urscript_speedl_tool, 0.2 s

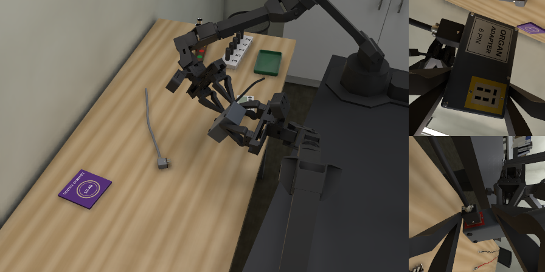R 60 762 914, 58 52 -63, 45 -85 -28, 46. L 62 739 848, -92 -4 38, -38 11 -92, 60. Camera 929, 0 69 73, 100 0 0

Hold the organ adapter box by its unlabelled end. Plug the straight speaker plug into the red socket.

speedl(in_tool([0.010, 0.002, -0.057, 0.00, -0.01, 0.00]), a=5) # right
rq_move(77) # right
speedl(in_tool([0.007, 0.016, 0.009, 0.01, 0.13, 0.00]), a=5) # left
rq_move(64) # left
